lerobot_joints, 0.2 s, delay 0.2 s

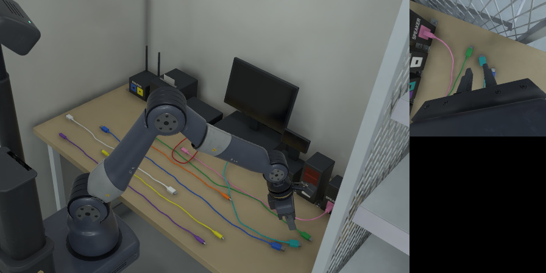R joints 46 38 77 -3 43 8, 454 -425 887, 24 -30 -92, -79 -61 0, 27. Torso joints 401. Base. Camera -528 -834 1969, 62 48 -61, 66 -75 8
{"j1.pos": 46.4, "j2.pos": 38.1, "j3.pos": 76.5, "j4.pos": -3.0, "j5.pos": 43.0, "j6.pos": 7.7, "grip.pos": 24, "t1.pos": 400.6, "forward.pos": 0.0, "left.pos": 0.0, "turn_left.pos": 0.0}

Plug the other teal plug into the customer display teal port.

{"j1.pos": 46.3, "j2.pos": 39.9, "j3.pos": 78.4, "j4.pos": -7.4, "j5.pos": 40.4, "j6.pos": 17.2, "grip.pos": 24, "t1.pos": 400.6, "forward.pos": 0.0, "left.pos": 0.1, "turn_left.pos": 0.0}
